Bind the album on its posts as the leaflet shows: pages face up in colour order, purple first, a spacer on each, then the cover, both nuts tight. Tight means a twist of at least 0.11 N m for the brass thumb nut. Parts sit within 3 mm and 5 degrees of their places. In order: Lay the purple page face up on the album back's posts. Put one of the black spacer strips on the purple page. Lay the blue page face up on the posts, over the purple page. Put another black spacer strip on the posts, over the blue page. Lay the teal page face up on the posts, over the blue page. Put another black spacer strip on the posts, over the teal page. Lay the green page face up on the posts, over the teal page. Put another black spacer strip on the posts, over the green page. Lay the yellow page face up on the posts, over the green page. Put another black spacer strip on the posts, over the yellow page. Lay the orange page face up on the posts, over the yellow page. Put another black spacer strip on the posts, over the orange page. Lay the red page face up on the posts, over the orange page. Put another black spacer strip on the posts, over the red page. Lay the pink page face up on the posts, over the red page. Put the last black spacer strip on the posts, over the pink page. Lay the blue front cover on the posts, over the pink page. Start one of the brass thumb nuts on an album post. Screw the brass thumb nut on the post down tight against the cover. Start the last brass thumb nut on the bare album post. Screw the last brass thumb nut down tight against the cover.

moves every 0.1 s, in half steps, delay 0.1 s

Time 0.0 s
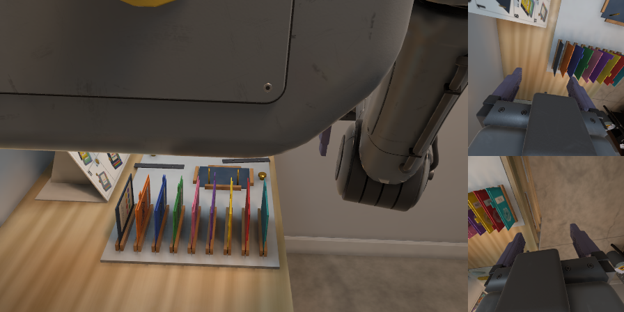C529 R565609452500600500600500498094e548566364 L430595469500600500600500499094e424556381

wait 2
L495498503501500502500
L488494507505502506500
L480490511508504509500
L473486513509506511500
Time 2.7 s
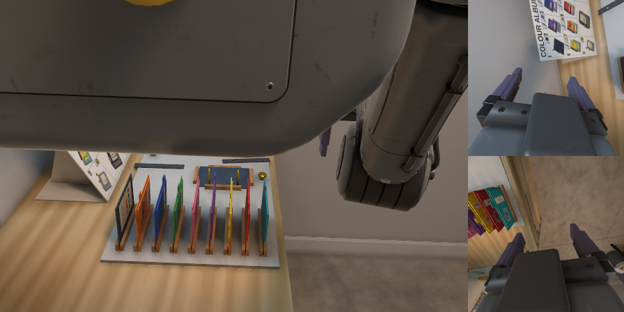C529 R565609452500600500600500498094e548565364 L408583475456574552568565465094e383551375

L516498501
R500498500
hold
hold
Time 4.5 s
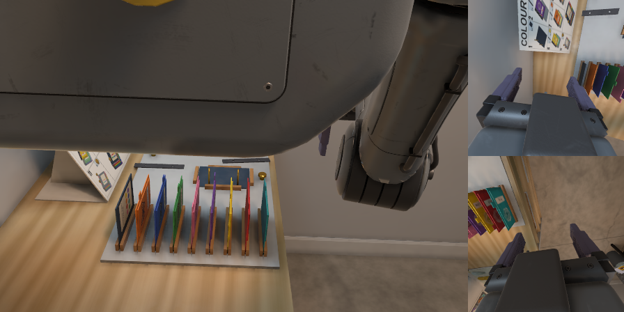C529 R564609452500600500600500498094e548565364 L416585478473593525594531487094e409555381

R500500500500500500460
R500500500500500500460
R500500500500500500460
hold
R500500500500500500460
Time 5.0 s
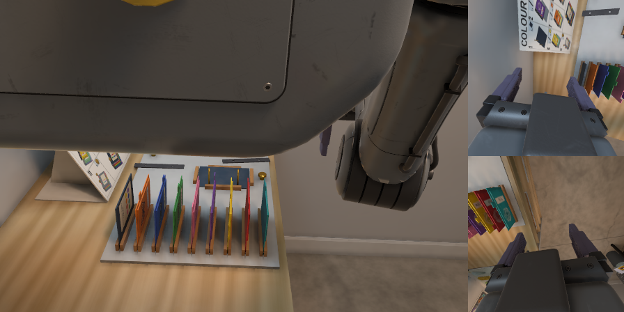C529 R565609452500600500600500498082e548565364 L416585478473593525594531487094e409555381

R500500500500500500461
hold
hold
hold
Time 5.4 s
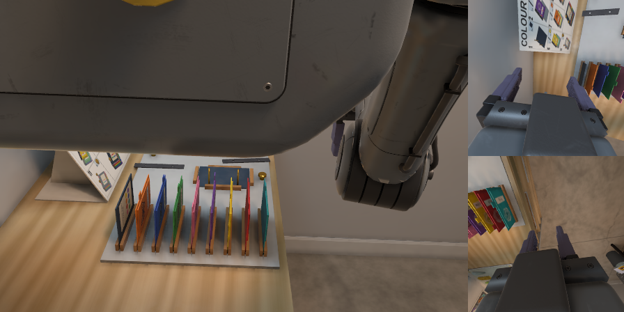C529 R565609452500600500600500498029e548565364 L416585478473593525594531487094e408555381

hold
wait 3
R501502496
R504508489501502498500
R505516476499506496500
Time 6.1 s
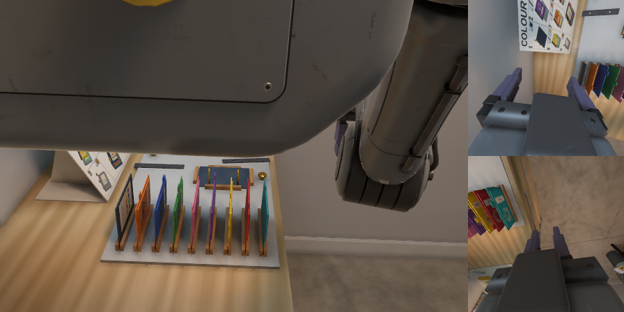C529 R565609451500600500600500498029e548566363 L416585478473593525594531487094e408555381

R504524466499508496500
R507528458502508494500
R506530447500510494500
R504534439500512492500
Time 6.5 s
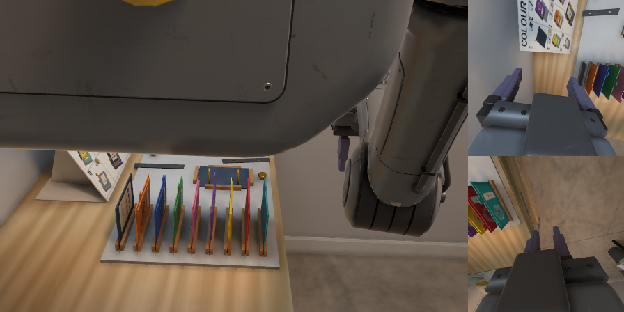C529 R566615443504600500600496492029e549569356 L416585478473593525594531487094e409555381

R500536431502512492500
R496536419502512492500e517516411
R491532414502512492500e521512404
R485530405502510494500e518506401
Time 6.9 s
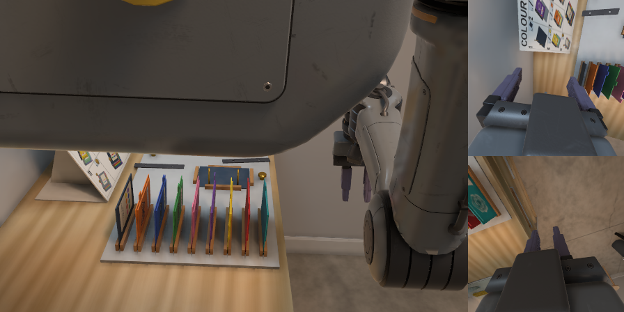C529 R565622427511599501598490483029e551573339 L416585478473593525594531487094e409555381

R480526402503510497500e515498396
R473522396503510497500
R470516394502510499500
R464508393501510502500
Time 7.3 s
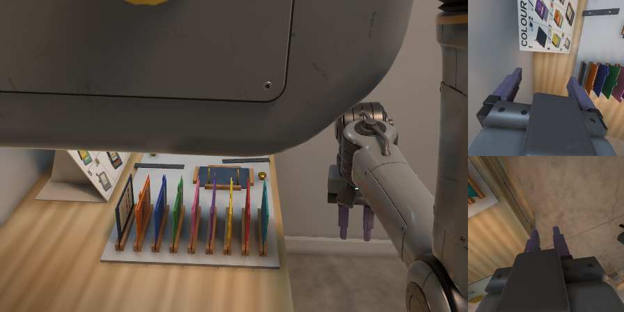C529 R560627405514599502596487475029e555572316 L416585478473593525594531487094e409555381

R460502392501510504500
R459496395501510504500e520464406
R460490398500510506500e522460415
R460484404500510508500e516456421
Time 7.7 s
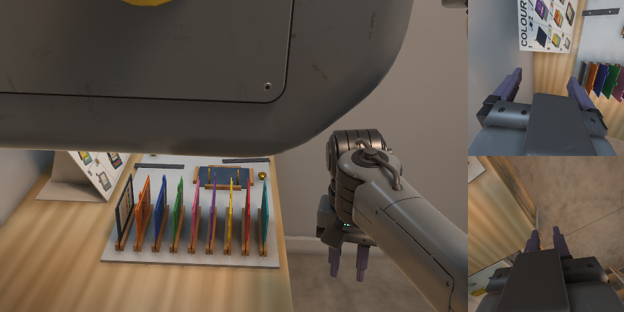C529 R550627378510599503594491467029e560564289 L416585478473593525594531487094e409555381

R462480411500510508500e509456430
R467478423498508508500e511458438
R471478432498508508500e507460450
R474480442498508508500e507464458 L502498501
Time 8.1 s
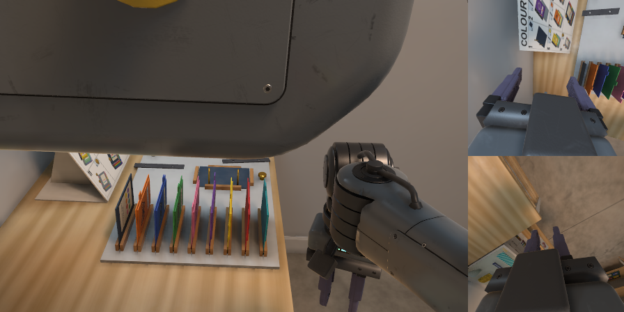C529 R543622361504600502592497460029e562554275 L416585478473593525594531487094e409555381

R479482454498508506500
R483486466498506506500
R490490478
R493496489
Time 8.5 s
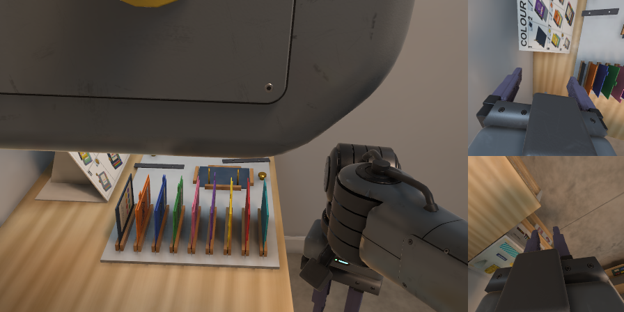C529 R539619353500600500590500456029e562548268 L416585478473593525594531487094e409555381

R501498498
hold
hold
hold
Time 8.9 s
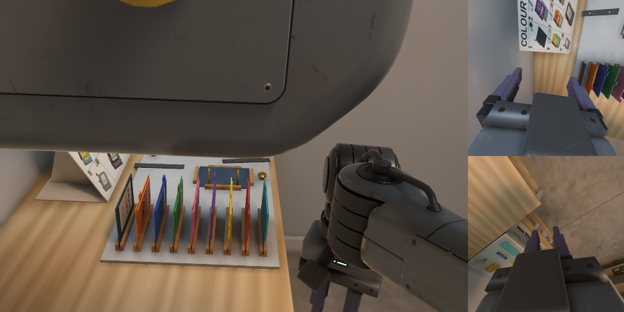C529 R539618352500600500590500456029e563548269 L416585478473593525594531487094e409555381

B500499501
B501496504
B501492510
B502488516
B502483521
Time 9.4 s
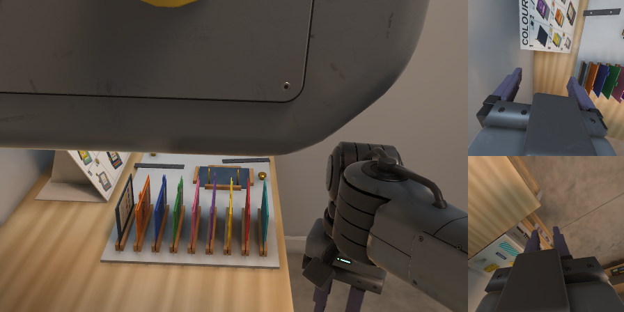C529 R540618354500600500591500458029e566548270 L415585477472593525594531489094e409555380

L500500500 B503479526
B504475531
B505471536
B505467541
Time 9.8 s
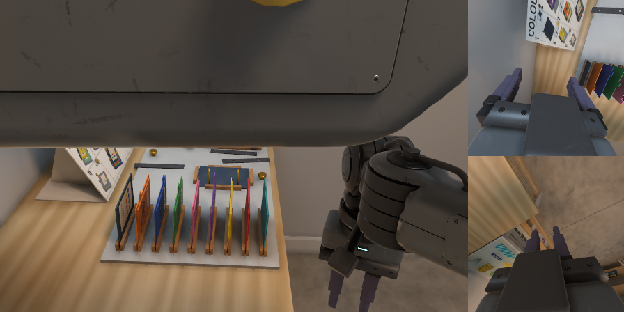C529 R547618360500600500594500466029e578548278 L411585472470593522595531497094e414555375

B506463546
B507459550
B508456555
B509453559
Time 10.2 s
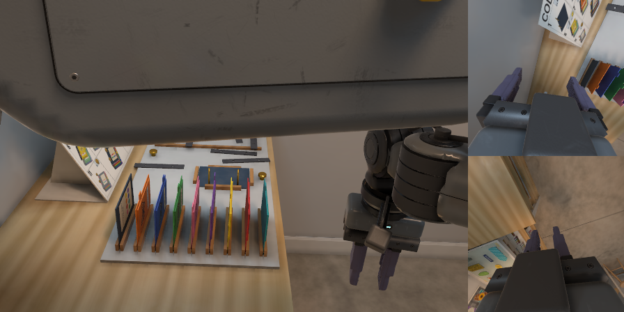C529 R558618375500600500598500482029e605548301 L406585462467593517594531513094e425556366

B509449563
B510447566
B511444569
B511442573
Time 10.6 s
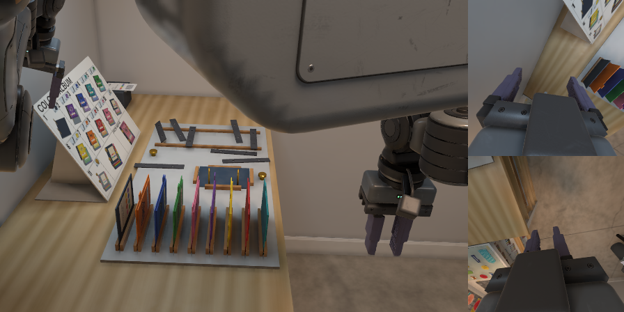C529 R568618394500600500600500503029e629548331 L401585449464593510590531532094e440556359

B511440575
B512438578
B513436580
B514435581
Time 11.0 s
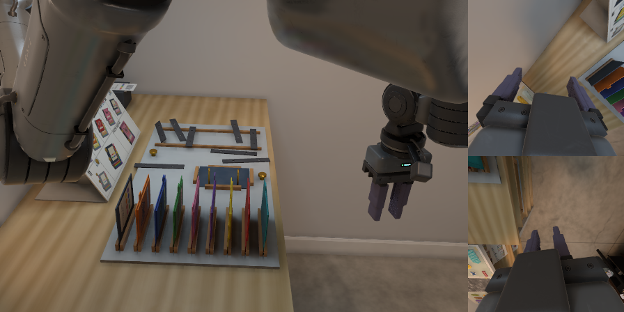C529 R575618419500600500596500526029e648548372 L400585433463593501580531552094e458556354

B514434582
B514433584
B514432585
B514432585
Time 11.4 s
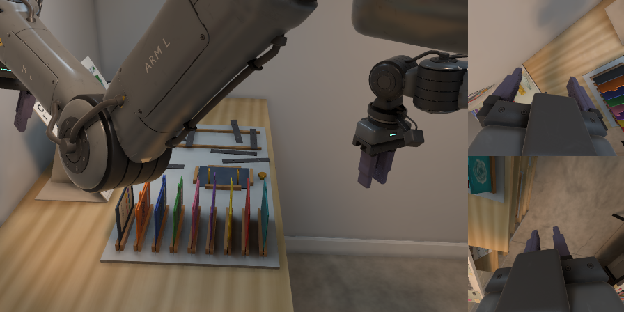C529 R575618446500600500587500550029e658548420 L402585415464593492564531571094e478556355

B514432585
B513432585
B513433584
B514434582
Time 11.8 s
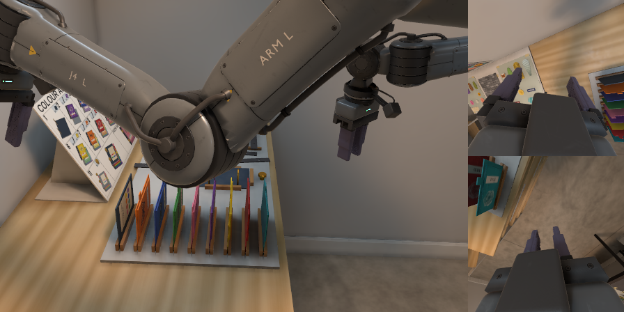C529 R569618471500600500573500568029e657548458 L408585401467593484546531583094e494556358

B514435581
B513437580
B512438578
B511440575
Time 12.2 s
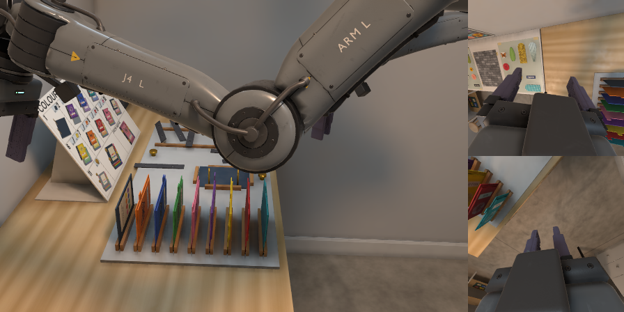C529 R555618497500600500551500586029e641548514 L419585386472593475521531593094e516556370

B511442573
B511445569
B510447566
B509450563
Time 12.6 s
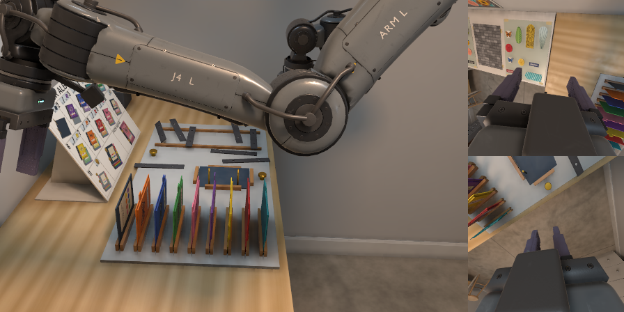C529 R539618514500600500532500595029e619548549 L431585376478593470501531595094e528556381

B508453559
B508456554
B507459550
B506463546
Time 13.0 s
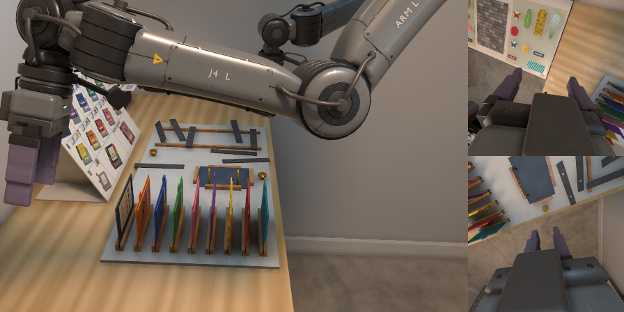C529 R526618524500600500517500599029e603548568 L440585371483593467487531594094e535556390

B505467541
B505471536
B504475531
B503479526
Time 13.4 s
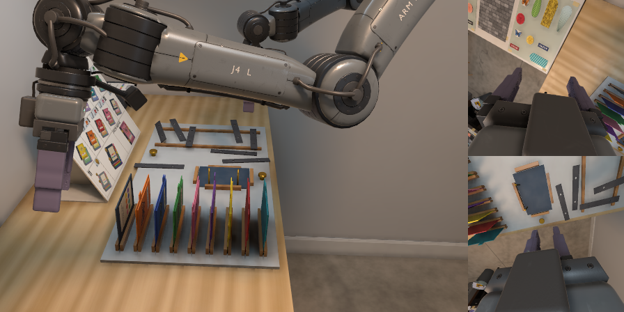C529 R514618531500600500504500600029e581548587 L448585368488593465474531592094e540556400

B502484521
B502488515
B501492509
B500496504
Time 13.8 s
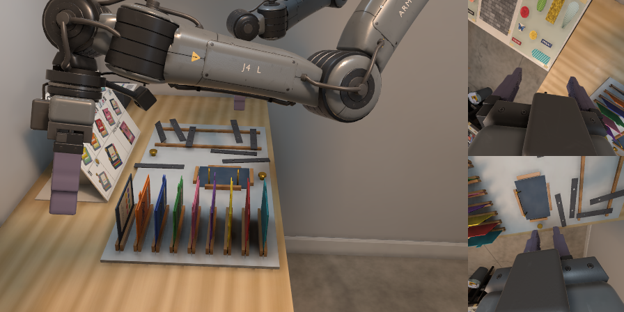C529 R509618533500600500499500600029e574548592 L451585367489593464470531590094e542555404

hold
hold
hold
hold
R498500493498490501500
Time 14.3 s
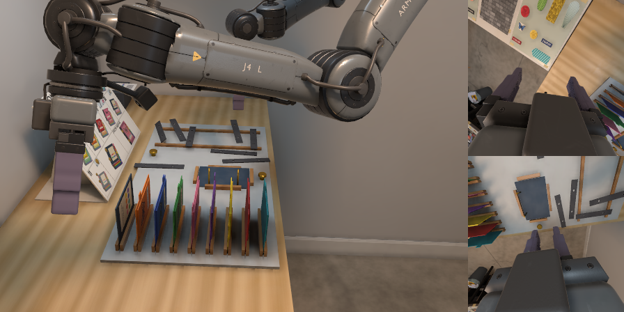C529 R509618533500600500499500600029e573548593 L452585367490593464470531590094e542555404

R495500484496476505500
R492500464494460506500
R485500445491446510500
R484500424488438511500
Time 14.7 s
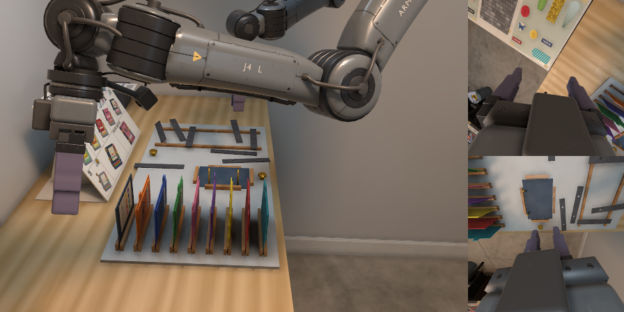C529 R507618528496600496476503597029e572550591 L452585368490593464470531590094e542555404

R485500414488434511500
R483498407488432513500
R483498399486432512500
R484498397486432510500
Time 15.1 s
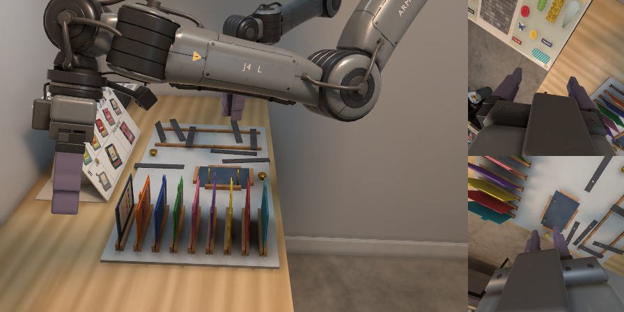C529 R504618511492599486436506577029e567556587 L452585367490593464470531590094e542555404

R485498393486434510500
R483502390488434511500
R484510388488436511500
R485530393489446509500
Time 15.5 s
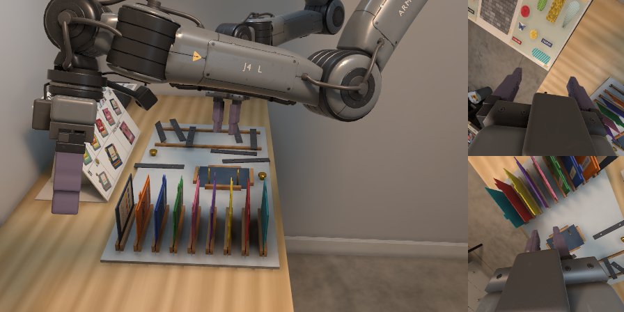C529 R500619488495596473406505534029e566564567 L452585367490593464470531590094e542555404

R489552405491460508500
R493564433494476505500
R497566461498490501500
R499548483
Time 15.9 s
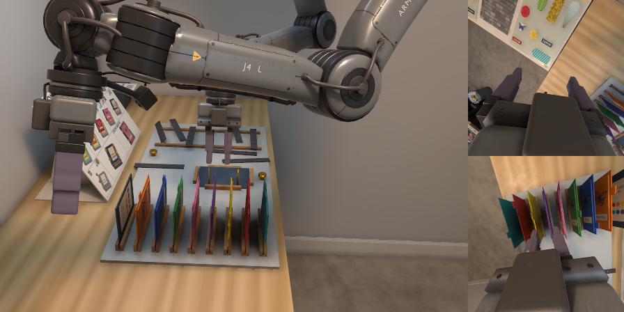C529 R497628467499594466400500503029e558570553 L452585367489593464470531590094e542555404

R499526496499500502500
hold
hold
R499500502
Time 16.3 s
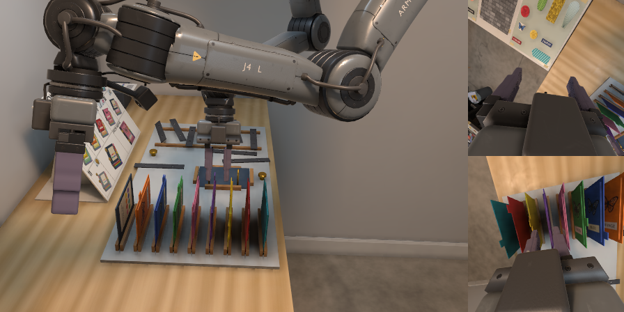C529 R497635465499594466400500501029e555571552 L452585367490593464470531590094e542555404

hold
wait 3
R493512496
R488524490
R490534486
